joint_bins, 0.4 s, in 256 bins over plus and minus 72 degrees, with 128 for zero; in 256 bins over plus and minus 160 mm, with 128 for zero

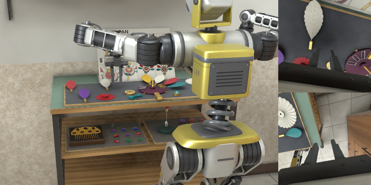R joints 103 71 -93 104 96 -98 34, 413 -355 163, 0 0 -100, 0 -100 0, 38. L joints 97 46 -108 85 -83 78 36, 507 264 64, 0 -1 -100, -2 -100 1, 28. Torso joints 373. Base. Camera -1064 510 561, 92 -21 -34, -22 -98 1

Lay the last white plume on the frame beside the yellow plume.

128 128 128 128 128 128 128 88 127 136 128 125 127 129 118 65 128 128 128 128
